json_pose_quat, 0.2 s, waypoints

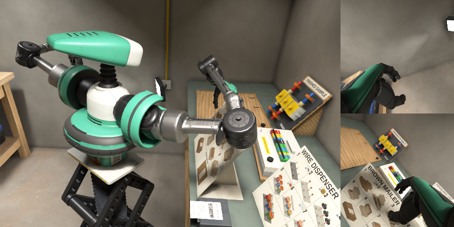R 405 -296 326, 1 0 -100, 83 -56 0, 55, tips 15 12 124, 24 82 125, 6 82 125, -10 41 66, -21 39 60. L 326 705 255, 2 0 -100, -63 -78 -1, 43, tips 15 -18 124, 24 -75 125, 6 -76 125, -10 -40 66, -21 -40 59. Base. Camera -504 -729 826, 68 55 -49, 64 -77 3
{"right": {"position": [0.405, -0.296, 0.326], "rotation": [0.000, -0.883, -0.470, -0.004], "gripper": 0.055, "thumb": [0.015, 0.012, 0.124], "index": [0.024, 0.082, 0.125], "middle": [0.006, 0.082, 0.125], "ring": [-0.010, 0.041, 0.066], "little": [-0.021, 0.039, 0.060]}, "left": {"position": [0.326, 0.705, 0.255], "rotation": [0.003, -0.943, 0.331, -0.009], "gripper": 0.043, "thumb": [0.015, -0.018, 0.124], "index": [0.024, -0.075, 0.125], "middle": [0.006, -0.076, 0.125], "ring": [-0.010, -0.040, 0.066], "little": [-0.021, -0.040, 0.059]}, "base": [0.000, 0.000, 0.000]}

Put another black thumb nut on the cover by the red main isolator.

{"right": {"position": [0.406, -0.295, 0.326], "rotation": [0.001, -0.884, -0.468, -0.005], "gripper": 0.056, "thumb": [0.015, 0.011, 0.124], "index": [0.024, 0.081, 0.125], "ring": [-0.010, 0.041, 0.065]}, "left": {"position": [0.326, 0.706, 0.254], "rotation": [0.000, -0.942, 0.335, -0.010], "gripper": 0.042, "thumb": [0.015, -0.018, 0.125], "index": [0.024, -0.076, 0.125], "middle": [0.006, -0.075, 0.125], "ring": [-0.010, -0.041, 0.067]}, "base": [0.001, 0.018, -0.067]}
